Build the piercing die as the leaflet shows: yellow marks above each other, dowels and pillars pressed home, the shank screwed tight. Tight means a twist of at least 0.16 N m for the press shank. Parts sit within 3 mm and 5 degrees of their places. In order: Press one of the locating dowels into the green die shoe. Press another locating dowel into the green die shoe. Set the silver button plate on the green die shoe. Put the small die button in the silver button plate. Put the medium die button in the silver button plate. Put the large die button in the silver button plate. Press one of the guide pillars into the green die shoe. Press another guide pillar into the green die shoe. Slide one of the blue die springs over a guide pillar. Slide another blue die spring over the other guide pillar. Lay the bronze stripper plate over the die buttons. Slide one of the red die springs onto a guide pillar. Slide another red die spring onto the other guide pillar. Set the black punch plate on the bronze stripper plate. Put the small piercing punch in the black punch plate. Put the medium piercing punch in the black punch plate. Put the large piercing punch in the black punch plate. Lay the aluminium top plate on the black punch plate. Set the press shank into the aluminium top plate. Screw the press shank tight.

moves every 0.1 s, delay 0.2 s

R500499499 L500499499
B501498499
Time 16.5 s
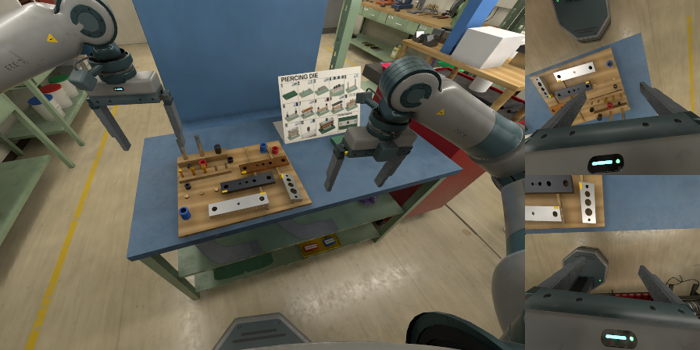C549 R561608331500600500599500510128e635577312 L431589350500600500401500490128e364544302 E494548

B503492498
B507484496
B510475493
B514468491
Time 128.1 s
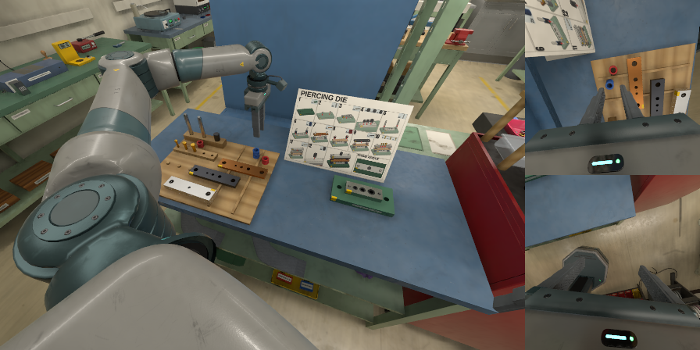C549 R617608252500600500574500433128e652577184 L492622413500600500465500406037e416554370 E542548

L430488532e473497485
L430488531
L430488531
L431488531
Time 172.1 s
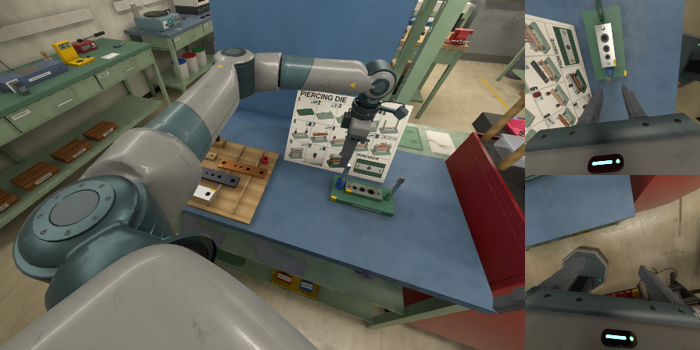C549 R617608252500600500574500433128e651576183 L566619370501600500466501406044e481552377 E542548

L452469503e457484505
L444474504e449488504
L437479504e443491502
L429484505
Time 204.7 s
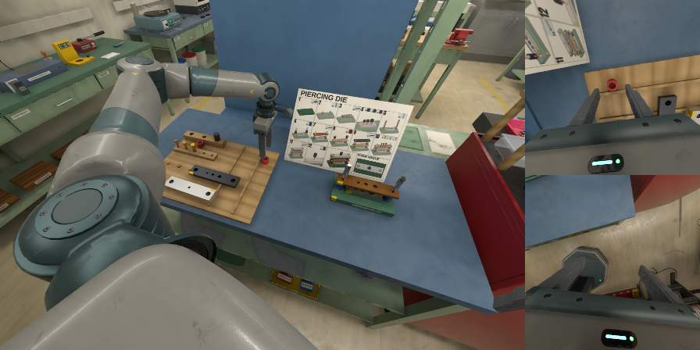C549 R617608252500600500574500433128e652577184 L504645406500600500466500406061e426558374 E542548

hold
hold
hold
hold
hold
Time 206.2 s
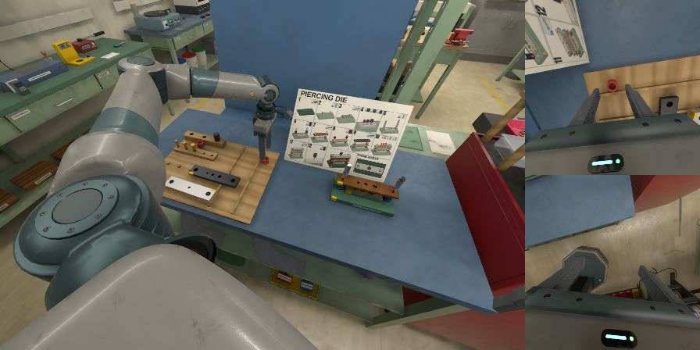C549 R617608252500600500574500433128e652577184 L504645406500600500466500406061e427558374 E542548

L499516499
L499522499
L499526499
L500526499
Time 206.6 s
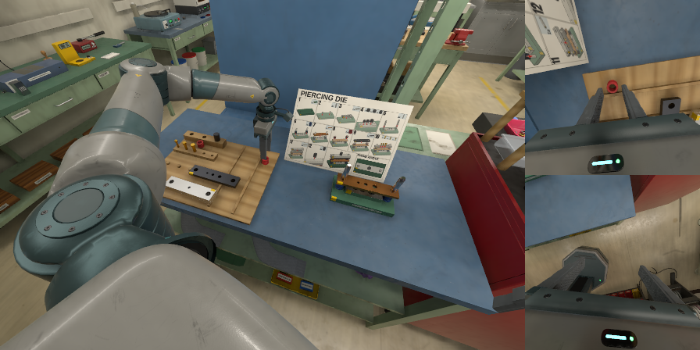C549 R617608252500600500574500433128e652577184 L504649406500600500466500406044e427560374 E542548

L500521499
L500515499
L500508499
hold
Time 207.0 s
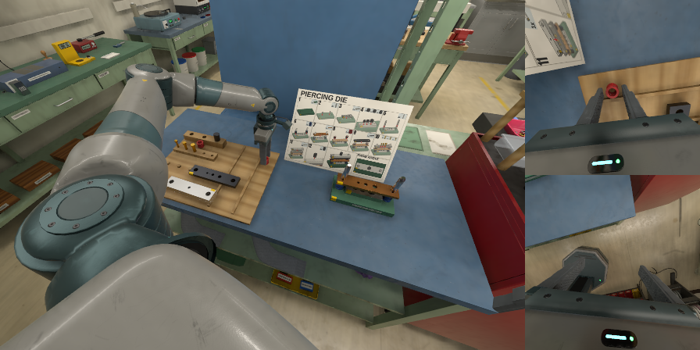C549 R617608252500600500574500433128e652577183 L504657406500600500466500406044e429563375 E542548

hold
hold
L499499499
hold
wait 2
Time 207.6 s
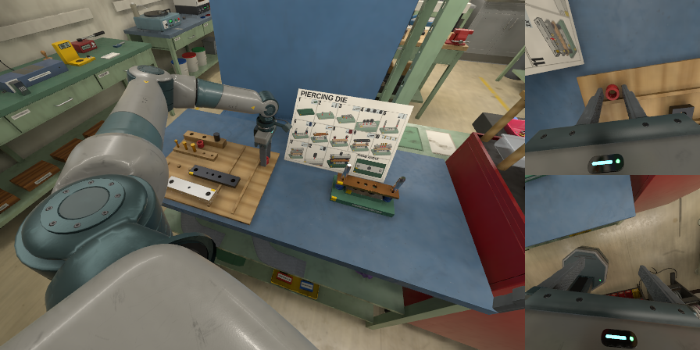C549 R617608252500600500574500433128e652577184 L504658406500600500466500406044e429563375 E542548

L500499499500500500460
L500499499500500500460
L500499499500500500464
hold
hold
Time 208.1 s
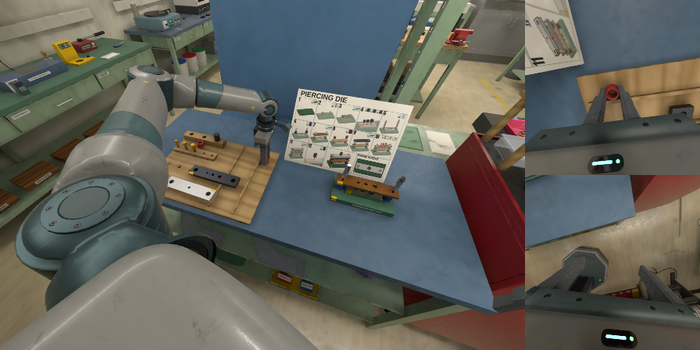C549 R617608252500600500574500433128e652577184 L504658406500600500466500406029e429563375 E542548

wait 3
L500492499
L501484498
L506471496
L513461492
L525456487
L536457480
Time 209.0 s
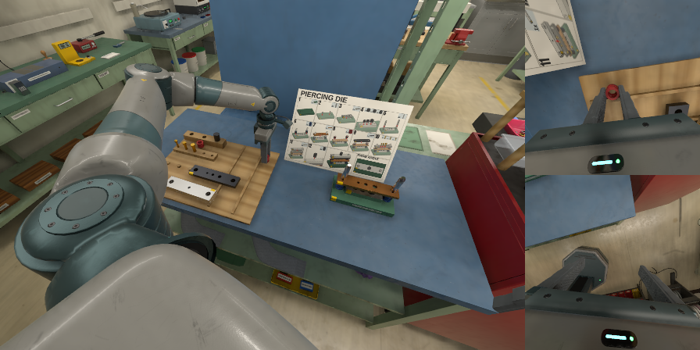C549 R617608252500600500574500433128e652577183 L506650404500600500466501406029e429561375 E542548

L548461475
L556465470e546486511
L562469468
L564471466
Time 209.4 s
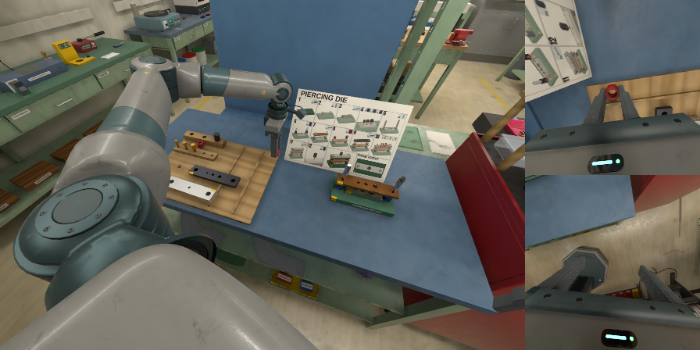C549 R617608252500600500574500433128e652577184 L518639398500600500466500406029e437557377 E542548

L565472465
L566473465
L566474465
L566474465e564488498
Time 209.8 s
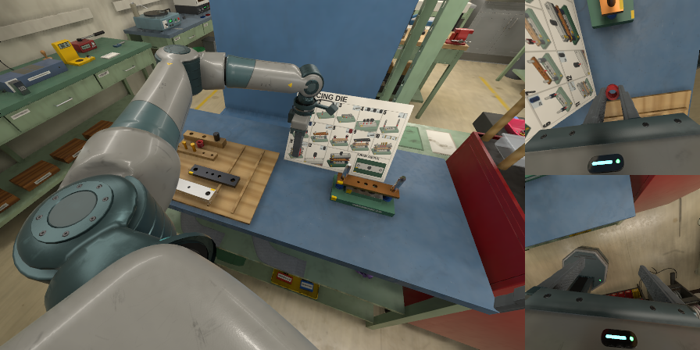C549 R617608252500600500574500433128e652576184 L538630388500600500466500406029e454553379 E542548

L565474465e566486494
L564474466e566485491
L558479469
L551483473
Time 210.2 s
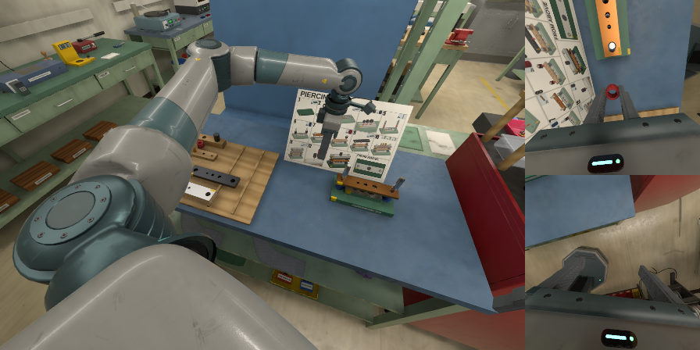C549 R617608252500600500574500433128e652576184 L559623378500600500466500406029e473549378 E542548

L540492478
L530500483
L518507489
L510510494
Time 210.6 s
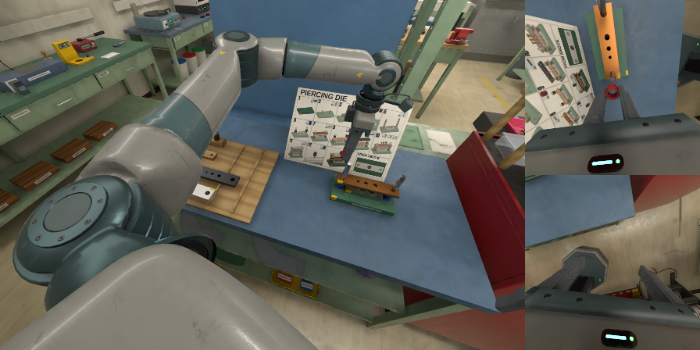C549 R617607252500600500574500433128e651576184 L573619370499600500466500406029e487546375 E542548

L503508498
hold
hold
hold
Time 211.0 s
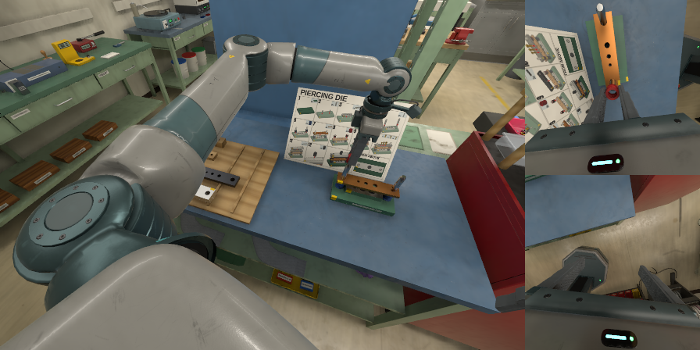C549 R617607252500600500574500433128e651576184 L575621369500600500466500406029e490548374 E542548

hold
hold
hold
L498499500
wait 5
L498503500
L497507500
L497511500
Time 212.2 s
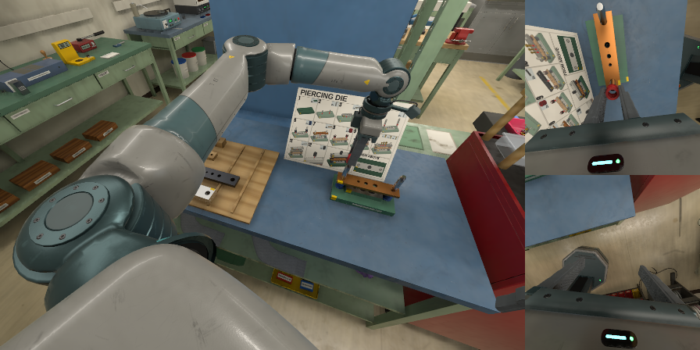C549 R617607252500600500574500433128e651576184 L575622369500600500466500406029e490548374 E542548

L498515500
L498523500
L499532500
L499539500
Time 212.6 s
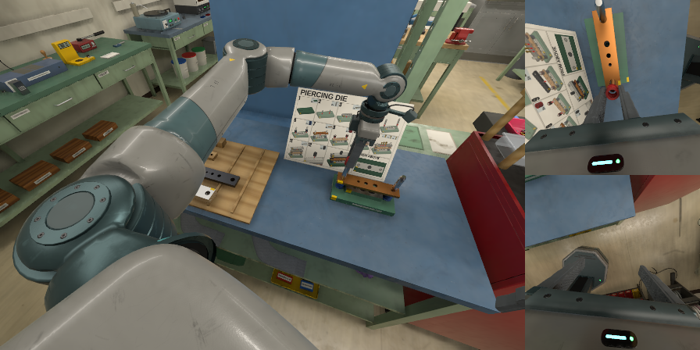C549 R617607252500600500574500433128e652576184 L575627369500600500466500406029e490550374 E542548

L499542499
L498535499
L498525499
L499513500
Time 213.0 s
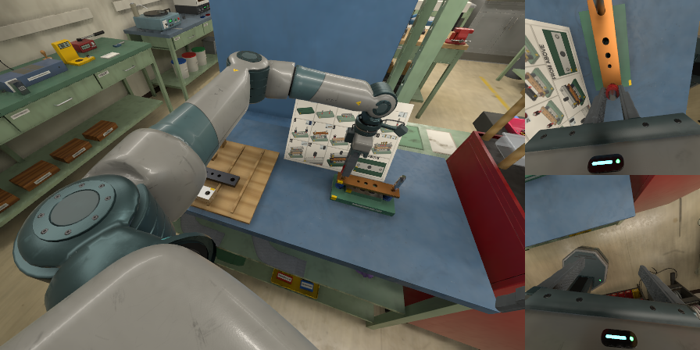C549 R617607252500600500574500433128e651576184 L575640369500600500466500406029e491557374 E542548

hold
hold
hold
hold
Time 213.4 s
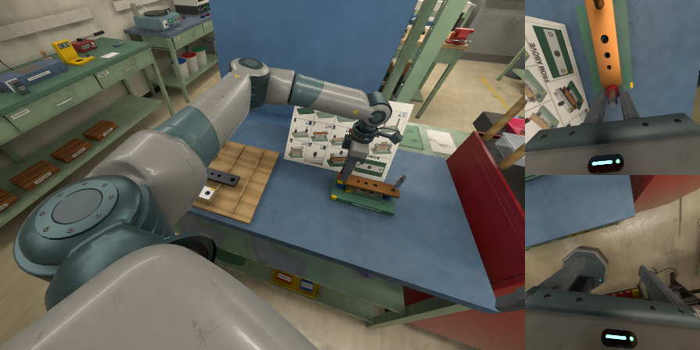C549 R617607252500600500574500433128e652576184 L575642369500600500466500406029e491559374 E542548

L499500500500500500515
hold
L499500499
hold
hold
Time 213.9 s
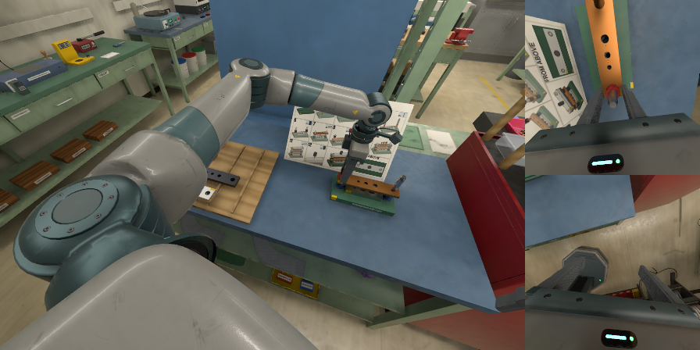C549 R617607252500600500574500433128e651576184 L575642369500600500466500406044e491559374 E542548

hold
hold
L499492500
L498484500
L497471500
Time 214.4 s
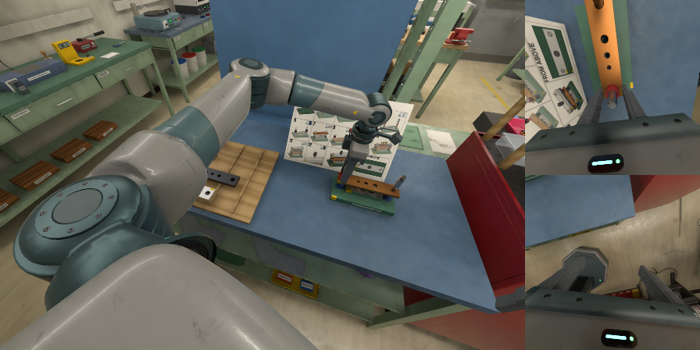C549 R617607252500600500574500433128e652576184 L575642369500600500466500406044e491559374 E542548

L495460501
L489454504500496500500
L482452507500493500500
L471458511500489500500
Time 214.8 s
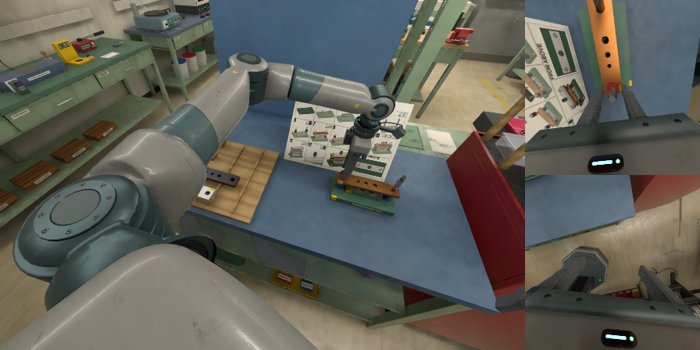C549 R617607252500600500574500433128e651576184 L574634369500600500466500406044e489554375 E542548

L463464515500487500500e465479507
L452471519499484500500
L443478523499482500500
L435486526499481500500
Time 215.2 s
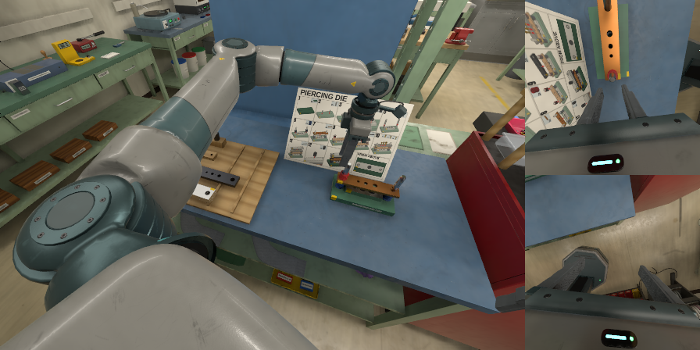C549 R617607252500600500574500433128e651576184 L564620374500600501479501402044e479547377 E542548

L431493529500480500500
L429499530500479501500
L429503530500479501500
L429506529500479501500e436504495
